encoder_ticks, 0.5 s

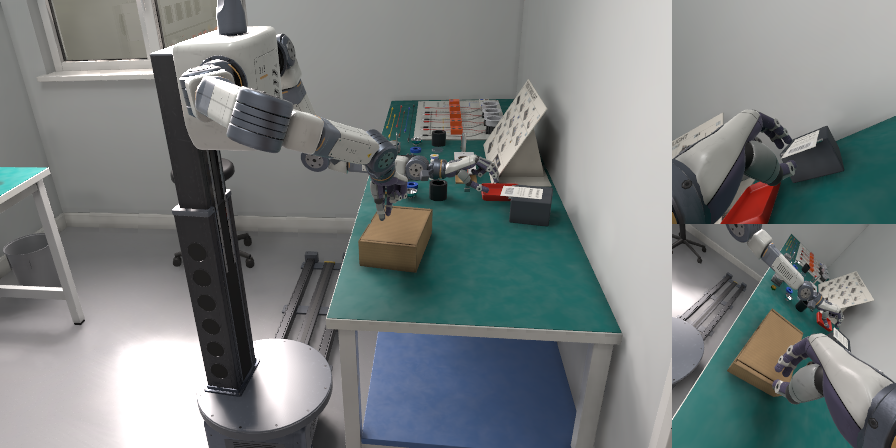R joints 96 51 -120 114 108 -33 -40, 440 -127 170, 0 0 -100, 9 100 0, 10, tips 15 34 125, 23 59 125, 7 59 125, -10 40 66, -21 39 60. L joints 12 13 -5 75 23 3 0, 692 272 94, 79 -11 -60, -61 -12 -78, 26, tips 15 -27 124, 24 -67 126, 6 -68 125, -10 -40 66, -22 -39 60. Torso joints 787. Base. Camera 665 -1367 764, -24 86 -44, 97 24 -6
3141,2633,679,3339,3279,1677,1593,10,15,34,125,23,59,125,7,59,125,-10,40,66,-21,39,60,2181,2193,1993,2905,2311,2085,2043,26,15,-27,124,24,-67,126,6,-68,125,-10,-40,66,-22,-39,60,787,0,0,2048

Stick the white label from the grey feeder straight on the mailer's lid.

3142,2634,679,3340,3279,1677,1593,10,15,34,125,24,59,126,7,59,125,-11,40,66,-21,39,60,2279,2197,1933,2751,2316,2151,2066,26,15,-26,125,24,-68,126,7,-67,126,-10,-40,66,-21,-39,60,787,0,0,2048
